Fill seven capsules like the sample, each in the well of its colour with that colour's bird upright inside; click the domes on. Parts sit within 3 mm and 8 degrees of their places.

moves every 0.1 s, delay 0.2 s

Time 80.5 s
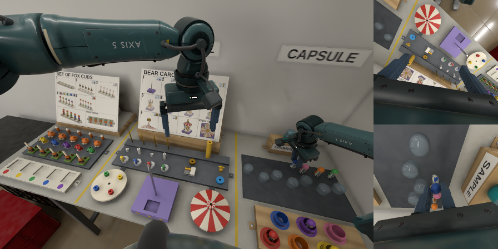C540 R614637350524597504487499599022e622554282 L501568327501600500402501482110e432512297 E490540

R473494460499499500500
R473495459499498500500
R473497460
R472498460500499500500
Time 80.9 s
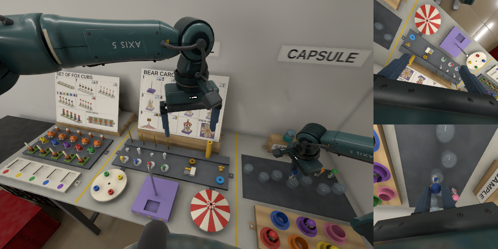C540 R602633332524597504484500599022e627549273 L501568327501600500402501482110e432512297 E490540

R473498460499498500500
R473499461
R473500462500499500500
R477502467500499499500
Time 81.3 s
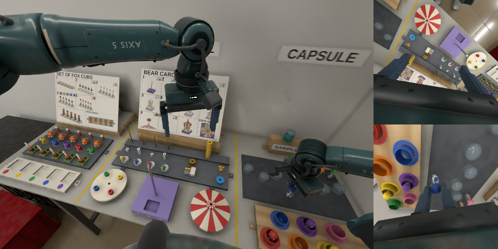C540 R590632314523597504482500598022e629546268 L501568327501600500402501482110e432512297 E490540

R482505472
R488509484500499500500
R494511492
R498507497
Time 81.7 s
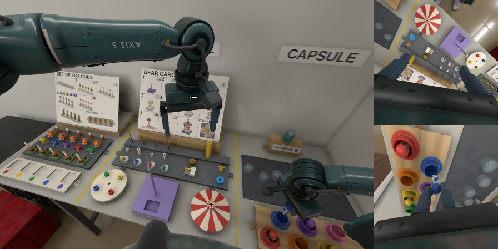C540 R582634302524597505481500598022e628548269 L501568327501600500402501482110e432512297 E490540

hold
hold
R500506501500501500500
R500512501500502500500
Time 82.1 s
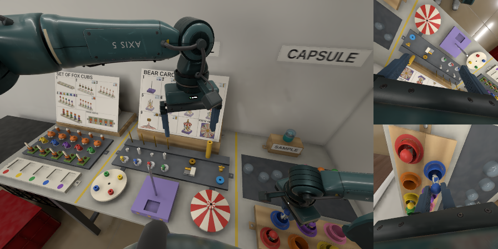C540 R581636302524597505481500598022e628549269 L501568327501600500402501482110e432512297 E490540

R499516500500502500500
R499518500500502500500
R500515500
R500511500500501500500
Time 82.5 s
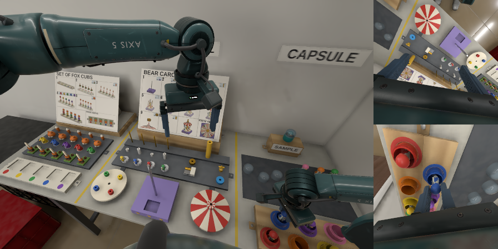C540 R581643302524597504484500599022e627553271 L501568327501600500402501482110e432512297 E490540

R500506500
R500503500500501500513
hold
R500500500
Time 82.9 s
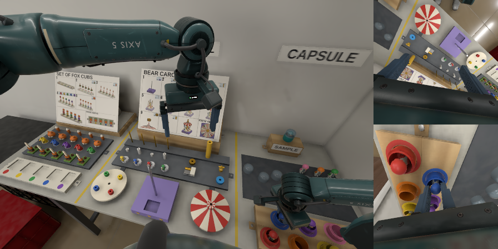C540 R581646302524597503485500599027e626555272 L501568327501600500402501482110e432512297 E490540

hold
hold
hold
R502492501
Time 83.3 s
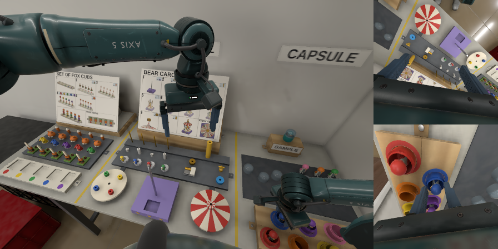C540 R581646302524597503485500599035e626555272 L501568327501600500402501482110e432512297 E490540

R505484504
R512483512
R521485521
R528489529500500501500
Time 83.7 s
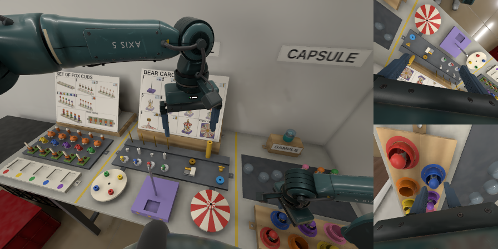C540 R584641304524597504485500599035e627551270 L501568327501600500402501482110e432512297 E490540

R533493533
R535495535500501500500
R534496535
R533497535
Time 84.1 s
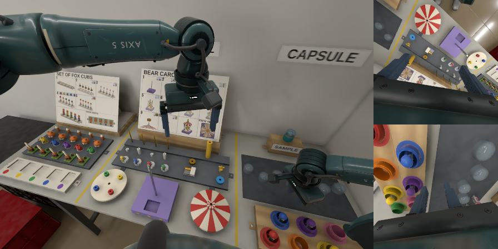C540 R597637318524597503486500599035e628547268 L501568327501600500402501483110e432512297 E490540

R534498535500501501500
R534499534
R534499535
R534501535e492507518
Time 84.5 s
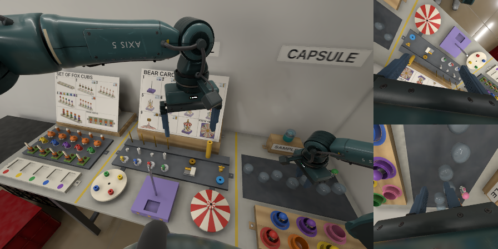C540 R613636334523597503487500599035e627549272 L501568327501600500402501483110e432512297 E490540

R533502535500500500500
R528503529
R523506523
R515509515
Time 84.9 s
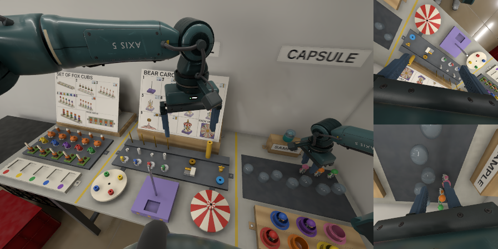C540 R627637349523597502487501599035e623553280 L501568327501600500402501482110e432512297 E490540

R506510507
R502507502
hold
R500500499500501500500
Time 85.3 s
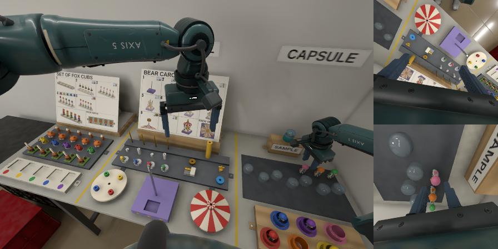C540 R631641353524597503487500599035e620556284 L501568327501600500402501482110e432512297 E490540

hold
R500501500
R499507501
R499512501
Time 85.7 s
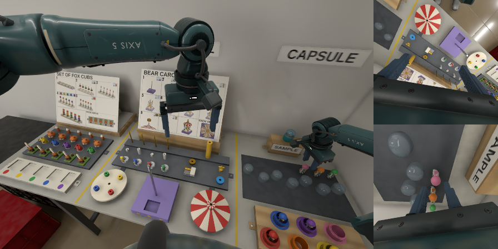C540 R631641353524597503488500599035e620556284 L501568327501600500402501482110e432512297 E490540

R500513500
R500512499
R500509500
R500505500501500500484
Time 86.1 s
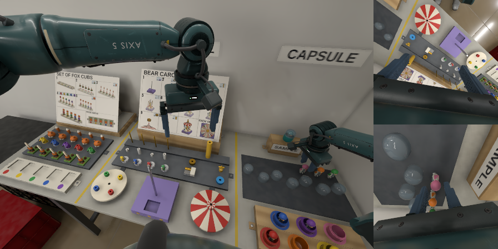C540 R631646353524597502488501599035e619559285 L501568327501600500402501482110e432512297 E490540

R500502500
R500501500
R500501500
hold
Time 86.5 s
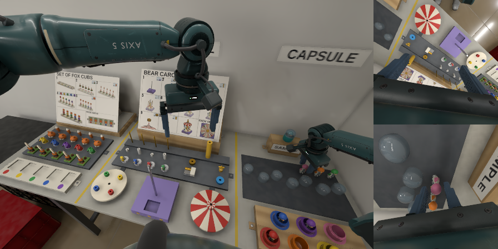C540 R631648353524597503488500599035e618559285 L501568327501600500402501482110e432512297 E490540

hold
hold
R500500500499500500494
hold
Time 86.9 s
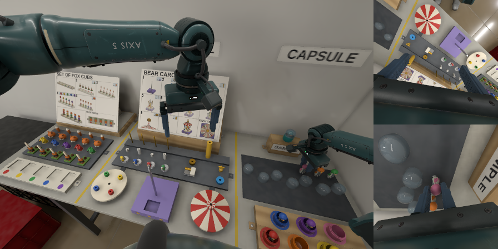C540 R631648353524597503488500599023e618559285 L501568327501600500402501482110e432512297 E490540

R500500500500500500500
hold
hold
R500491500
R499481498
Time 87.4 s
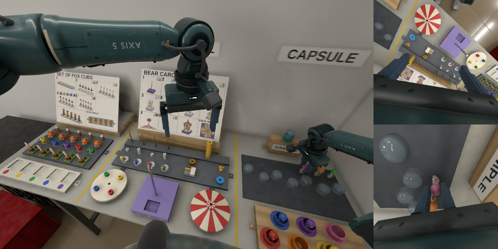C540 R631648353524597503488500599022e618560285 L501568327501600500402501482110e432512297 E490540

R498472490
R497470479
R496476465500500500500
R494484454
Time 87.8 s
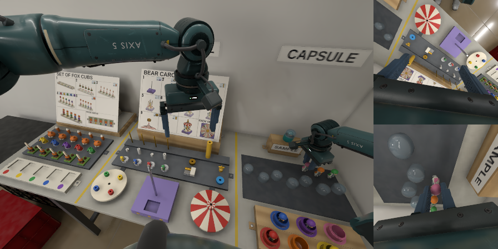C540 R630639350524597503488500599022e624553279 L501568327501600500402501482110e432512297 E490540

R493491449500499500500
R492495446
R492498446
R493499446499500500500
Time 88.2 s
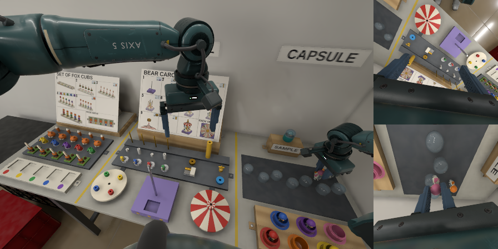C540 R628632330524597504487499599022e631541262 L501568327501600500402501482110e432513297 E490540

R493501446e502476469
R493502448
R493504455
R495507463
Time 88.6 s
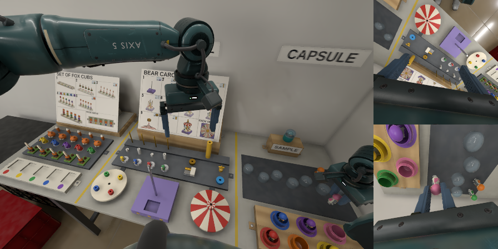C540 R624632306524597504487500599022e632529249 L501568327501600500402501482110e432513297 E490540

R497510478
R499511489
R499508496
hold
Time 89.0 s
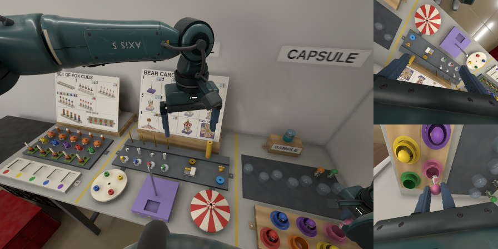C540 R622635293524597503487500599022e631526246 L501568327501600500402501482110e432512297 E490540

hold
hold
R500506501500499500500
R500513501
